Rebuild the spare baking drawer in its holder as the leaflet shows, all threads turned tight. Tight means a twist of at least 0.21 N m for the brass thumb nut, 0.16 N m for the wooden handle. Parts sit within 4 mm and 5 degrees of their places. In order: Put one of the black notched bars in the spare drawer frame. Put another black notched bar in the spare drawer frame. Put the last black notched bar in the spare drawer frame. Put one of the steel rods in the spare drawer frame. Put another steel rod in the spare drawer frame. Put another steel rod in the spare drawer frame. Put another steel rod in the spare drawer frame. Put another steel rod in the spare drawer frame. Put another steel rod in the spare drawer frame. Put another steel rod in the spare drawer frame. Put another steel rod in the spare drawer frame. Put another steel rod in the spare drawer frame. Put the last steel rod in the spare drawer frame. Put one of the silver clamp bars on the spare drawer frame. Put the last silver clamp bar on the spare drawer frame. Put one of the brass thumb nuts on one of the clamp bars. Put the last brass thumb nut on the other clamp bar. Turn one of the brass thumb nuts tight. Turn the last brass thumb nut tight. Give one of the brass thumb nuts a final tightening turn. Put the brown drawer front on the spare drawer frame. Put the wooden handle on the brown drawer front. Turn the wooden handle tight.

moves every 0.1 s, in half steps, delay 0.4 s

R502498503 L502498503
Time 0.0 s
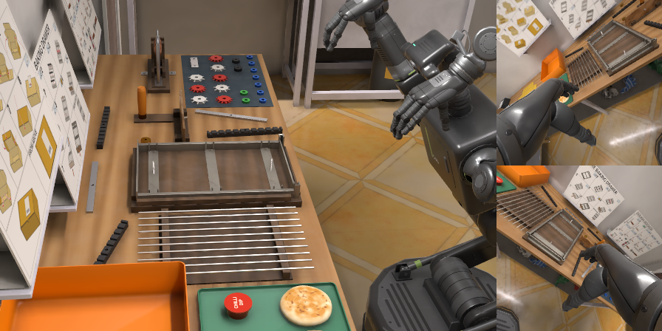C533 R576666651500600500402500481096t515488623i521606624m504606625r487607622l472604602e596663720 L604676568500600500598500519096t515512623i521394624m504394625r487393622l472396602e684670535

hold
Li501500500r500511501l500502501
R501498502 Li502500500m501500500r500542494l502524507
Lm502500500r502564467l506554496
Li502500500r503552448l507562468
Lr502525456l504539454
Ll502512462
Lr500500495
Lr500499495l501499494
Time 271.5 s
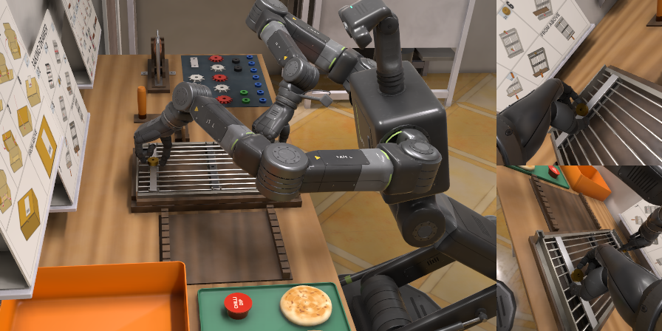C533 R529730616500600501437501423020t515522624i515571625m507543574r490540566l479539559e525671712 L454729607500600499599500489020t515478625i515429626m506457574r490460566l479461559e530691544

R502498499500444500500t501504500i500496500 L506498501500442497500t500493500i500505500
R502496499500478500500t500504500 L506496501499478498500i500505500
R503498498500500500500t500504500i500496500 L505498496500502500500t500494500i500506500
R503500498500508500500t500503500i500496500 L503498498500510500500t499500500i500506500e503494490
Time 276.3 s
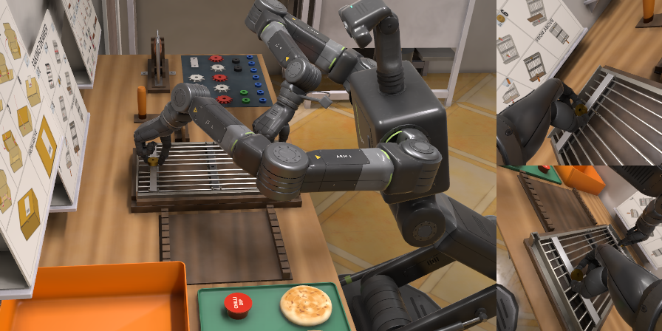C533 R529730617500600500419501441010t515529624i516564625m506543569r490540561l479540555e524668705 L455729608501600499593499464010t517471624i515435626m507456569r490460561l479460555e531692542

R503496500500560500500t501504499i501496499m501500500l501500500 L499496498503562500500t499495499i500505499m500500501r500501500l500501500
Rt500499500i500501500m500500502r500500501l500499501 Lt500501500i500500499r500501501l500501501
R502498499500478500500 L500498500500478500500t499501500i500499500
R502498499500438500500t500498500i499502500 L502498499498438501500t499502500i501498500m500500501r500500501e514500436
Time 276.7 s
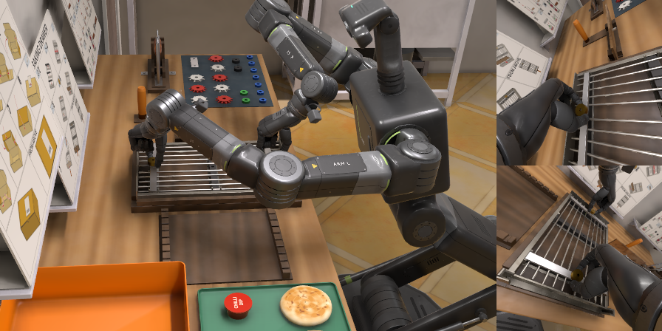C533 R529730617500600500400500507010t515528624i515564625m506543566r490541558l478540553e525659684 L455729607500600499549499413011t517471624i516435625m507456566r491459558l479459553e529698546

R503498500500416500500t501498500i500502500 L503498498500416500500t499502499i500498500
R504498502500410500500t500497500i500503500e492532595 L504496502500410500500t500504500i501497500
R504498502499406498500t500497500 L502496503500408500500t500503500i500497500
R501498502499406498500t500498500e503548604 L502496503501406502500i500499500m500500501r500500501l500500501
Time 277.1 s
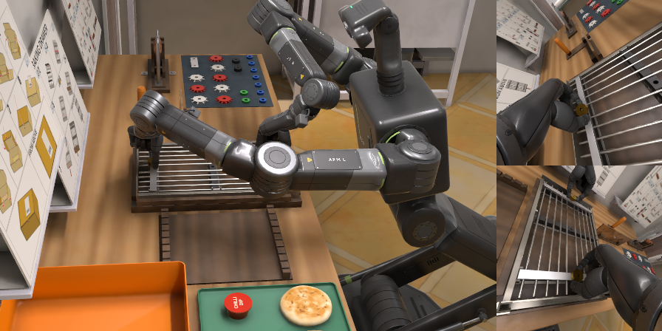C533 R529730616500600500404500527013t514527624i515566625m506543566r490541559l478540553e525658678 L454729607500600500530500405014t518473625i516433625m507456566r491460559l479460553e527698552

R501498502499406498500i500501500m500500502r500500502l501500502 L501498502503406500500t499501500i499500500m500500504r500500502l500500503
R501498502498406501500i500501500m500500505l500500503 L502498503502406499500t498501500i499500500m500500505l500501504
R501498502497406500500i500501500m500500506l500500503 L501498502500406500500m499500505r500500502
R501498502499412498500t500499500i500501500m500500505r500500502l500500503 L501496502500410500500r500500502l501501502e488474565
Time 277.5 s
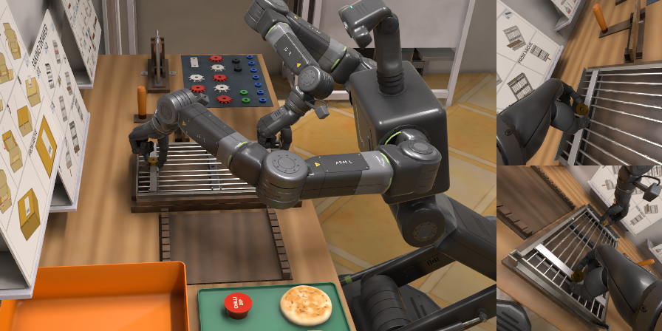C533 R529730616500600501407501464017t515524624i515569625m506543567r490541559l478540553e524664697 L454729607500600499581499441018t517476624i517430625m507456567r491460559l479460554e531694541

R502498499499412498500r500500502 L503496500500410500500m500500502l501500502
R500498497497412500500r500500502e486568508 L503496498500412500500r500500502
R500498497497414500500t501501500m500501501r500500504l501499502e477578490 L504500499500414500500t499498500i499502500m500500501r499500504
R502498499499442498500t501504500i500496500 L503498500499440498500t499495500i499505500
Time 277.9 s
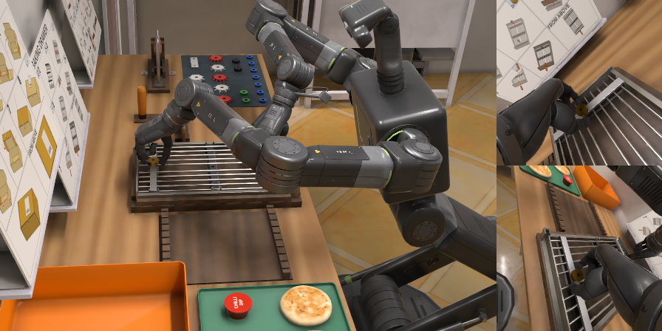C533 R529730617500600501449501414019t515523624i515570625m506543571r490541561l478540556e525675714 L454729607500600500600500504019t516477624i516429625m507457572r491460561l478461557e530688546

Rt500504500 L503498500499478498500
R503498498t500504500i500496500 Lt500495500i500506500
R503500498501502502500t500503500i500496500 Lt500495500i500506500
Rt500500501i500496500 Lt500500499i500506500
